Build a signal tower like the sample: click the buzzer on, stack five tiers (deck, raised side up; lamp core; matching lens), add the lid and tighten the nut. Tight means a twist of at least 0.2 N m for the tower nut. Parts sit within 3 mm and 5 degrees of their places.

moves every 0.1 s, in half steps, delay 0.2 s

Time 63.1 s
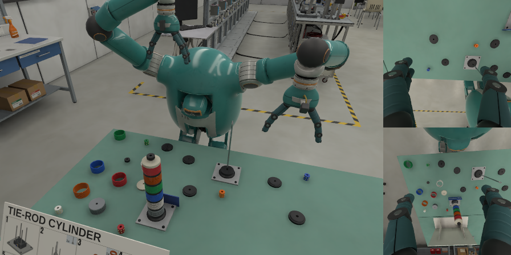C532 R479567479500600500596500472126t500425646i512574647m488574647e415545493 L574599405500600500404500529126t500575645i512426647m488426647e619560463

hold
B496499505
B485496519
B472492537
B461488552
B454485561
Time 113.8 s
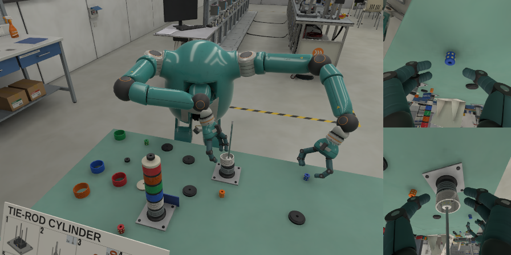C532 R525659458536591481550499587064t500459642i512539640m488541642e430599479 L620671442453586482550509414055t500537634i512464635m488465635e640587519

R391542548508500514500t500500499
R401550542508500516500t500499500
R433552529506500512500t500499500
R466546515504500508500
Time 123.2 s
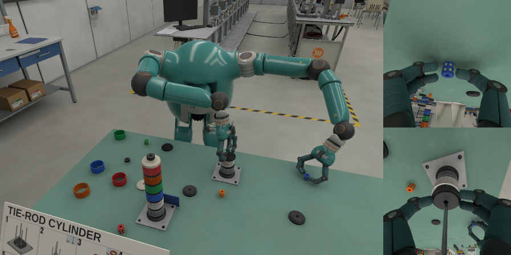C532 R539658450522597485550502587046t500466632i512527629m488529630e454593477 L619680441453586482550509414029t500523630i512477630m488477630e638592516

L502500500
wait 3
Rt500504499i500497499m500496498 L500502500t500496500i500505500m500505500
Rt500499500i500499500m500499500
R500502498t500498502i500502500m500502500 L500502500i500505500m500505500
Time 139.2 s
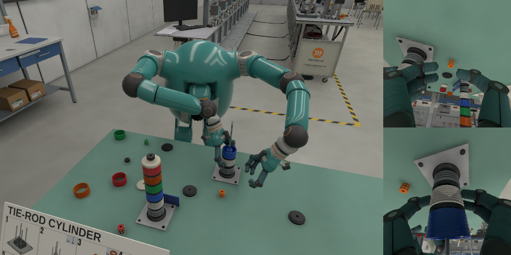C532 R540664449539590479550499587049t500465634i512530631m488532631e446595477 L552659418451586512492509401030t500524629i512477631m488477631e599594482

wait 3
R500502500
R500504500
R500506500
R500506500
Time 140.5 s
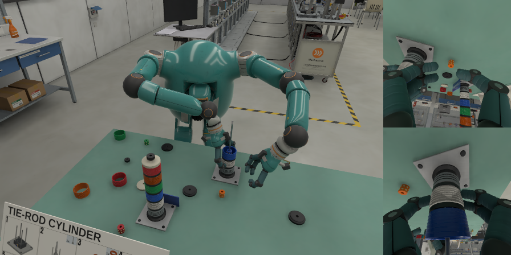C532 R540665449539590479550499587049t500465634i512530631m488532631e446595477 L552659418451586512492509401030t500524629i512477631m488477631e599594482

R498496500t500497504i500503502m500503505
R486484506t500496505i500504504m500504506
R470472519t500493508i500506509m500504508
R439474535500502500500t500497504i500505508m500505506e438468511
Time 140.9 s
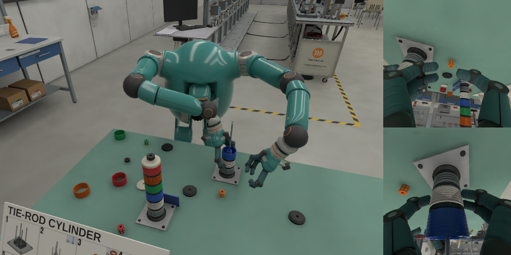C532 R540665450538590479550499587053t500463635i512532631m488534633e445595477 L552659418451586512492509401030t500524629i512477631m488477631e599594482

R411486552502506502500i500505506e412468520 L500500500
R391502558504522504500i500503503e407478526
R389516548508540504500t500501499e417492528
R406522496510554506500e446500519
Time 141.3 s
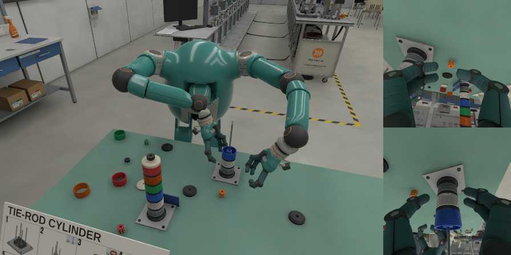C532 R524660458537590478553499585065t500458642i512539641m488540641e428589481 L552659418451586512492509401030t500524629i512477631m488477631e599594482

R429522436510558508500t500500499e482502506
R452520393510556508500
R467516373508550508500
R477518372508548508500
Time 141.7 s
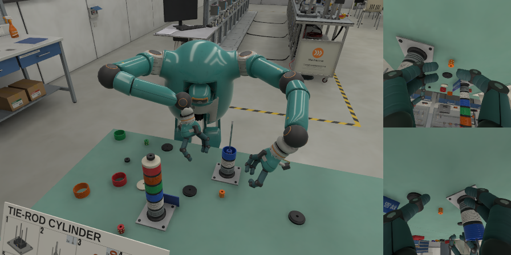C532 R507664456525593473579497562065t500459641i512541642m488540641e421589483 L552659418451586512492509401030t500524629i512477631m488477631e599594482

R482524384506548506500
R488534422504538506500
R495538458502524504500e540520489
R498526484500510502500
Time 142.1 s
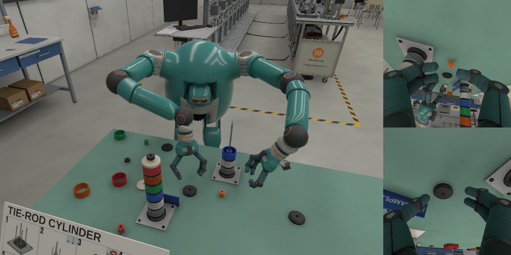C532 R500669427509596473597498525065t500458641i512541642m488540641e433596479 L552659418451586512492509401030t500524629i512477631m488477631e599594482

hold
hold
hold
R506512502t500502497i500496494m500496494
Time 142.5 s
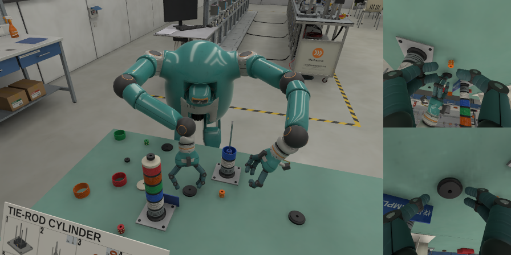C532 R500674424505596474598499518065t500458641i512541642m488540641e436597478 L552659418451586512492509401030t500524629i512477631m488477631e599594482

R510526502t500505495i500497498m500497498
R508530502t500509499i500494500m500494500
R504524500t500500499i500498497m500499497
R502518502t500502498i500499499m500499499
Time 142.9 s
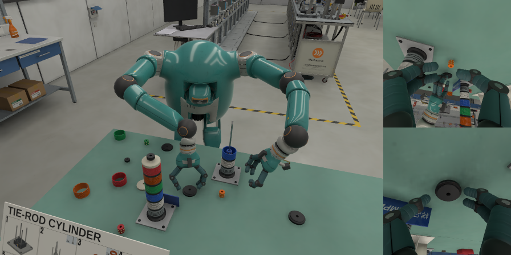C532 R501677424505596473598500518059t500461638i512537638m488537638e437598478 L552659418451586512492509401030t500524629i512477631m488477631e599594482

R498514500t500510498i500492498m500492497
Rt500521493i500484496m500484495
R496510500i500485495m500485494
Rt500508497i500492497m500490496
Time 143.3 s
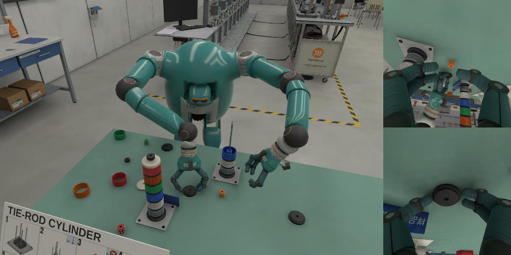C532 R502679424506596473598499518050t500467636i512534636m488534637e438600478 L552659418451586512492509401030t500524629i512477631m488477631e599594482

Rt500503499i500496498m500495497
Rt500501500i500498499m500497498
R496510502
Rt500504497i500496497m500495496
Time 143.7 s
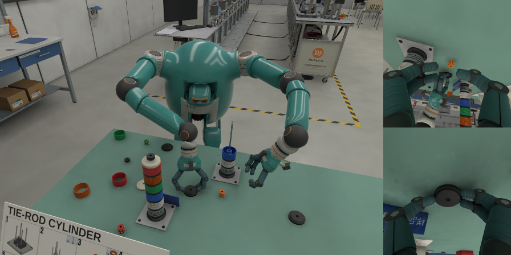C532 R502680424506596473598499518044t500470635i512531635m488531636e438600478 L553659418451586512492509401030t500524629i512477631m488477631e599594482

R496508502t500503497i500498497m500497496
R496506500t500501498i500499498m500498497
R498504500
Rt500503498i500497499m500496498
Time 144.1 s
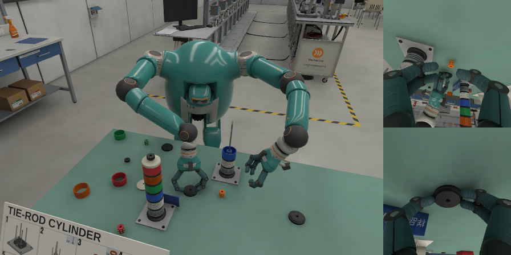C532 R501680424505596473598500518046t500469633i512532632m488532633e438601478 L552659418451586512492509401030t500524629i512477631m488477631e599594482

hold
hold
Rt500505498i500497499m500496498
hold
Rt500506497i500496498m500495497
R500500500
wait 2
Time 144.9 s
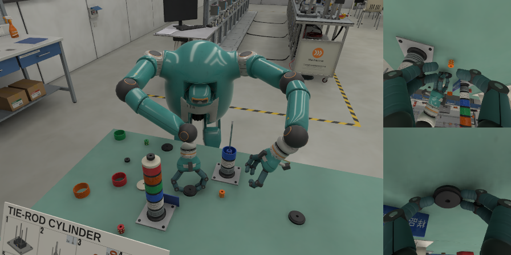C532 R501681424505596473598500518046t500468632i512531631m488531631e438601478 L552659418451586512492509401030t500524629i512477631m488477631e599594482

R500498500t500507496i500495499m500494499
hold
R500498500
R500498500
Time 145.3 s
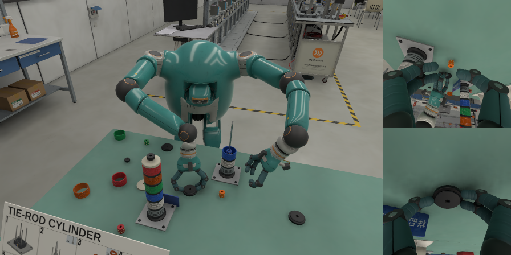C532 R501681424505596473598500518046t500468631i512531631m488531631e438601478 L552659418451586512492509401030t500524629i512477631m488477631e599594482

R500496500
hold
R500494500
R500490500
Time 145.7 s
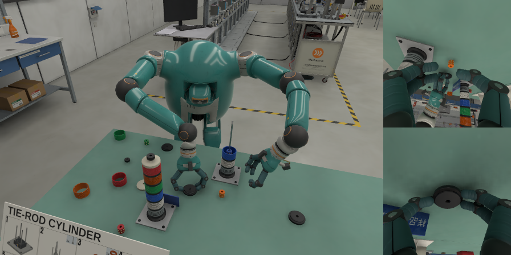C532 R501680424505596473598500518047t500468631i512531631m488531631e437600478 L552659418451586512492509401030t500524629i512477631m488477631e599594482

R500474500500498500500
R502452500500492500500
R512420506500482500500
R522396516502474500500
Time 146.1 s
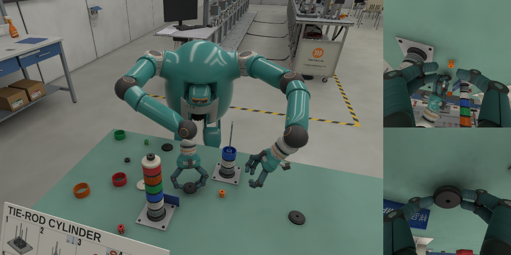C532 R501674424506596473598500521047t500468631i512531631m488531631e436597478 L552659418451586512492509401030t500524629i512477631m488477631e599594482

R535382523502468500500
R543380527502466500500e508436508
R547378529502466500500
R547378531502466500500
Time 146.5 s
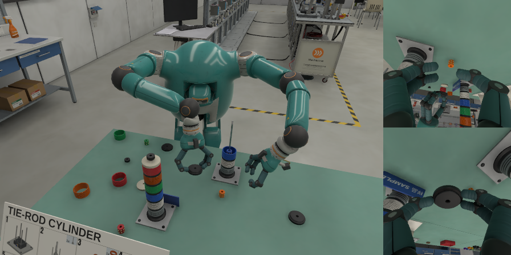C532 R508650429512596476591499542047t500468631i512531631m488532632e436585479 L552659418451586512492509401030t500524629i512477631m488477631e599594482

R547380531502466500500
R547378531502466500500
R549382533502464500500
R555386535502464500500
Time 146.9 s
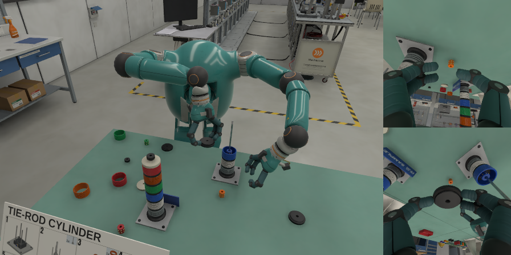C532 R518623436518596480577499564047t500468631i512531631m488532632e441573481 L552659418451586512492509401030t500524629i512477631m488477631e599594482

R569408543502464500500
R577432550502466500500
R567464545502474500500
R549486533500484500500
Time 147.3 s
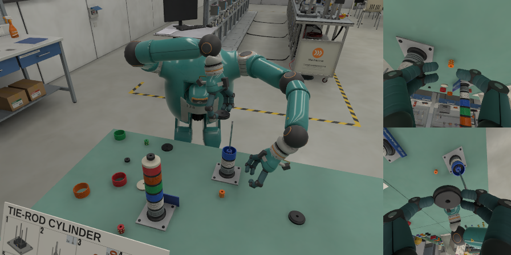C532 R532603446523597487556498583047t500468631i512531631m488532632e453565483 L552659418451586512492509401030t500524629i512477631m488477631e599594482

R524498517500492500500
R508500506
hold
hold
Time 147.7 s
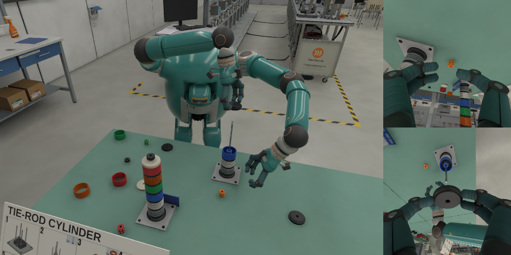C532 R539601450523597489550498587047t500468631i512531631m488532632e458564484 L552659418451586512492509401030t500524629i512477631m488477631e599594482

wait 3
R500528498
R500554496498500500500
R500564496
R500556496498500498500
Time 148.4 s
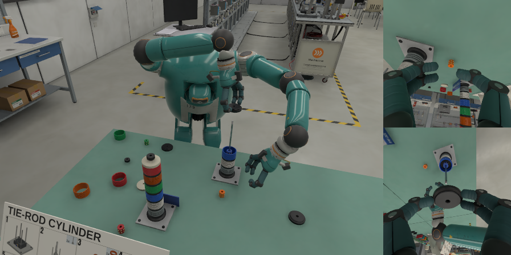C532 R539607450523597489550498587047t500468631i512531631m488532632e457567483 L552659418451586512492509401030t500524629i512477631m488477631e599594482

R500546498
R500538500
R500552500
R500574500
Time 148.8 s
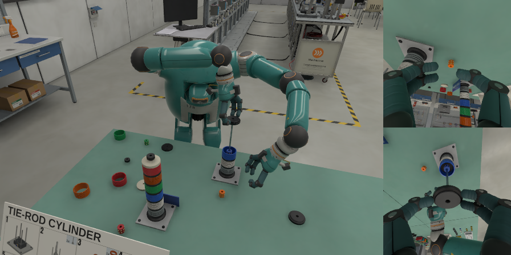C532 R539617449524596488550498587047t500468631i512531631m488532632e455572481 L552659418451586512492509401030t500524629i512477631m488477631e599594482

R500594500
R500600500500498500500
R500592500
R500574500e500530494
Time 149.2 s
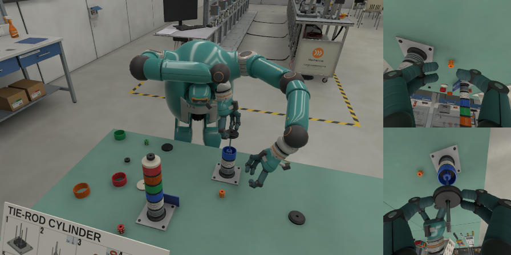C532 R539633449524596488550498587047t500468631i512531631m488532632e454578479 L552659418451586512492509401030t500524629i512477631m488477631e599594482

R500554500
R500534500
R500518500
hold
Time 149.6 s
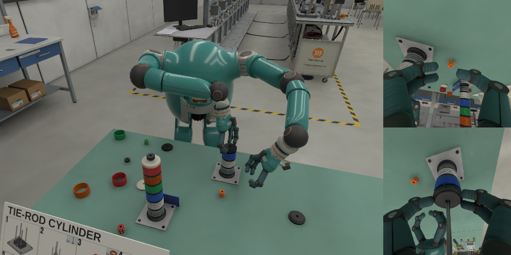C532 R539648449524596488549498587047t500468631i512531631m488532632e453586477 L552659418451586512492509401030t500524629i512477631m488477631e599594482

hold
Rt500504499i500497500m500497499
Rt500500501i500499500m500499500
Rt500499502i500502501m500502502
R498498500t500498503i500503503m500503504
R486486508t500498503
R468472519
R437474535500498500500t500499501i500502502
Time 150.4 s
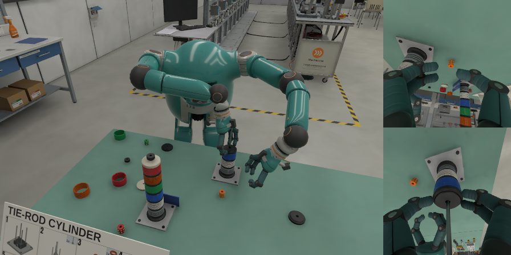C532 R539649449524596488550498587050t500466632i512533632m488533634e453587477 L552659418451586512492509401030t500524629i512477631m488477631e599594482

R407486552502494498500i500501502
R389506560504480496500t500499500m500501500
R383522563504466492500t500499500
R381532563506458490500t500499500
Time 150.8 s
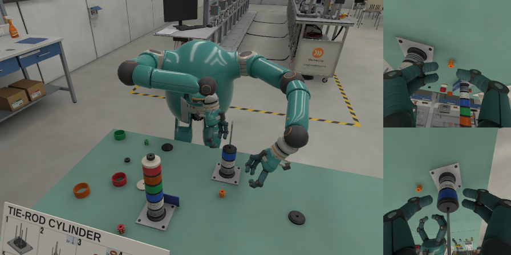C532 R526644457525596488548498588053t500465634i512536635m488535636e438583479 L553659418451586512492509401030t500524629i512477631m488477631e599594482

R379534565506456490500
R381534563504458490500e378518577
R381534563504458490500e392512586
R381536565506458492500e398508596
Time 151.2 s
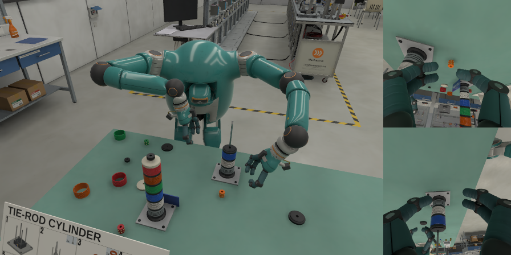C532 R501650470534594499521494598055t500464634i512535636m488535636e409588490 L552659418451586512492509401030t500524629i512477631m488477631e599594482

R381534563506458490500
R381534563506458490500
R383534561504458490500
R389538558504456490500
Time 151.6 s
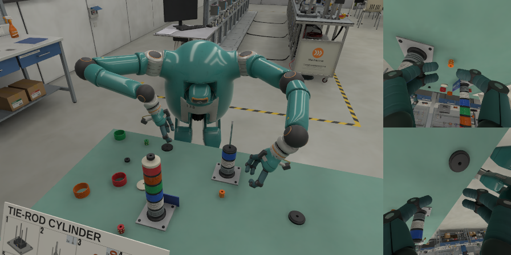C532 R475657484540591512490491599055t500464634i512535636m488536636e386590511 L552659418451586512492509401030t500524629i512477631m488477631e599594482

R399544554504456492500
R431546535502466494500
R464544519502478496500
R488528506502488498500
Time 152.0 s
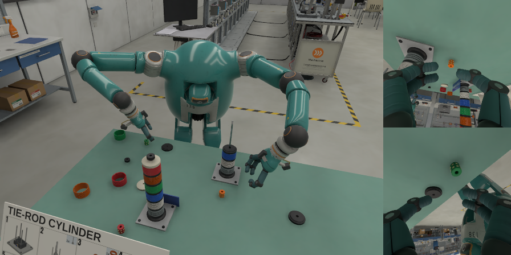C532 R449667498540587528456491590055t500464634i512535636m488536636e376588531 L552659418451586512492509401030t500524629i512477631m488477631e599594482

hold
hold
hold
hold
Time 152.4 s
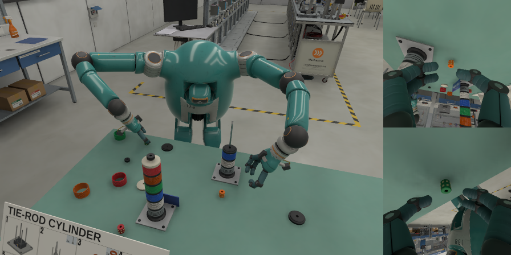C532 R447671499539586532450491586055t500464634i512535636m488536636e376590530 L552659418451586512492509401030t500524629i512477631m488477631e599594482

hold
R500500498
hold
R500500498
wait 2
R504510502t500502497i500496495m500496495
R506520504t500512495i500488495m500488495
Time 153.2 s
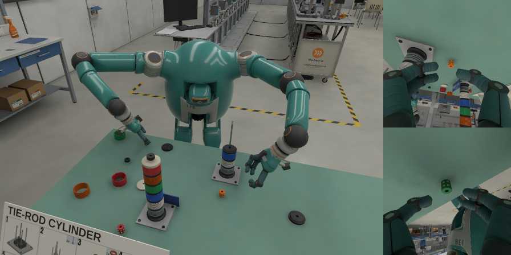C532 R447671499539586532450491586055t500464634i512535636m488536636e376590530 L552659418451586512492509401030t500524629i512477631m488477631e599594482

R504524504i500489496m500488496
R500524502i500491499m500491499
R500522502
R500520500t500503500i500500499m500500499
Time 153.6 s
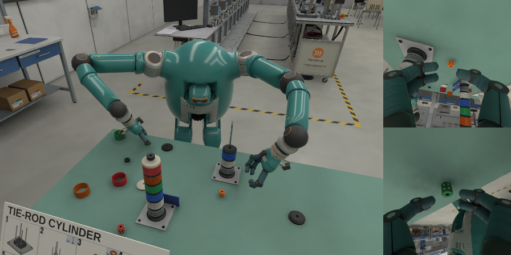C532 R448675500539586532450491586034t500474630i512525631m488525631e377593528 L552659418451586512492509401030t500524629i512477631m488477631e599594482

R500516500i500499500m500499500
R500512500t500501500
hold
hold
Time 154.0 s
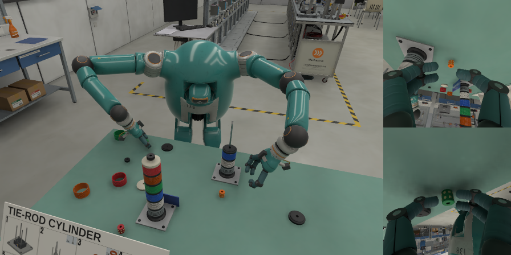C532 R448679500539586532450491586028t500477629i512523631m488523630e377594527 L552659418451586512492509401030t500524629i512477631m488477631e599594482

hold
R500502500t500504500i500495500m500495500
hold
Rt500504500i500495500m500495500
Rt500503500i500495500m500495500
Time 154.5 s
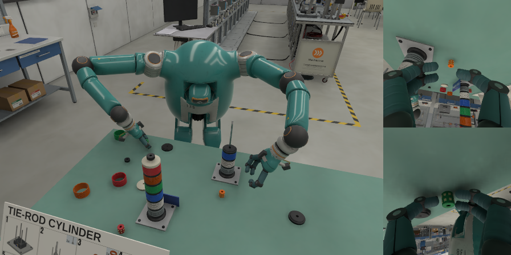C532 R448680500539586532450491586024t500479629i512520631m488520631e377595527 L552659418451586512492509401030t500524629i512477631m488477631e599594482

Rt500503500i500495500m500495500
Rt500498500i500495500m500500499
Rt500499500i500499500m500499499
R500502500t500502499i500499499m500497499
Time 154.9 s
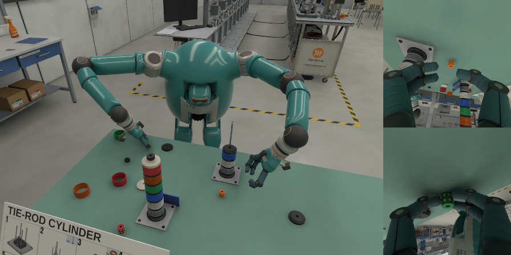C532 R448680500539586532450491586016t500482630i512515631m488515631e377594527 L552659418451586512492509401030t500524629i512477631m488477631e599594482

Rt500506497i500498498m500495498
Rt500507497i500496498m500495498
R500500500t500506497m500495498
R500496500t500506497i500495498
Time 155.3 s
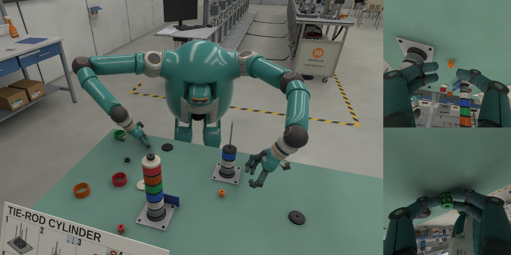C532 R448680500539586532450491586016t500482629i512514630m488515631e377595527 L552659418451586512492509401030t500524629i512477631m488477631e599594482

R500478500500502500500t500505498
R504456498500506500500t500504498i500496498m500496498
R522434488500516502500
R544420477500524502500m500496499e506468500
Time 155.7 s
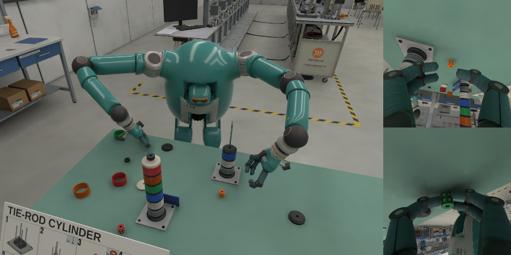C532 R448677500540586531451491587015t500482629i512514631m488514631e376592529 L552659418451586512492509401030t500524629i512477631m488477631e599594482

R569420463500528502500
R587428452500530502500
R595432448500530500500
R595434448500530500500
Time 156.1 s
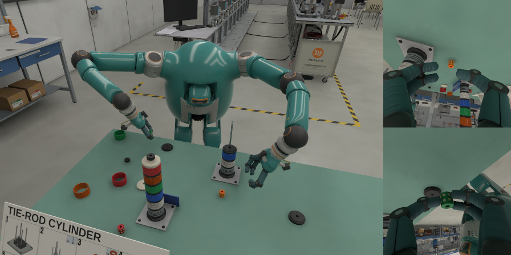C532 R459661494543587524467491594015t500482629i512514631m488514631e379588524 L552659418451586512492509401030t500524629i512477631m488477631e599594482

R597434448500530502500
R597434448498530502500
R595434448498530502500e561476431
R595434448500530500500e567470435
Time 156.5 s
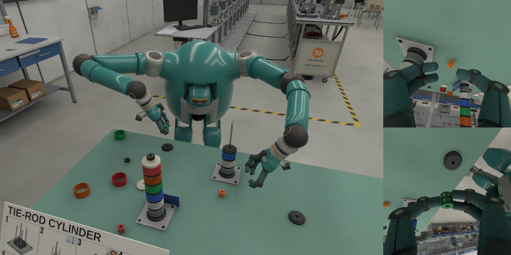C532 R480646482545588514489490599015t500482629i512514631m488514631e389587508 L552659418451586512492509401030t500524629i512477631m488477631e599594482

R597432448500530500500e577468436
R595436448500530502500e581466442
R595432448498530502500t500504499m500496498
R593434450498530502500i500495498
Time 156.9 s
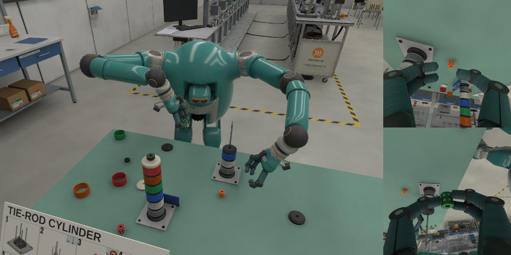C532 R501632471546589504511490599015t500482629i512514631m488514631e406580494 L552659418451586512492509401030t500524629i512477631m488477631e599594482

R595432448498530500500i500496498
R595434448498530500500
R593442450498528502500t500505498i500495498
R589452454498526502500t500506497i500495497m500495497
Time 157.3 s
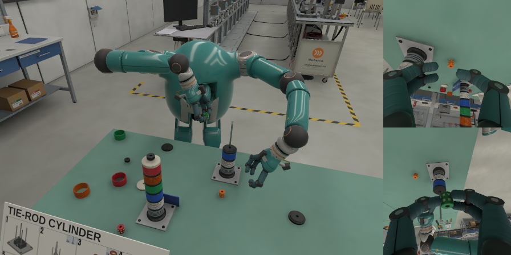C532 R519619461545589495530490595015t500482629i512514631m488514631e421574487 L552659418451586512492509401030t500524629i512477631m488477631e599594482

R569472463498522500500i500494497
R547488473498514500500
R524496485m500495498
R506498496500502500500t500504498i500496497m500497499
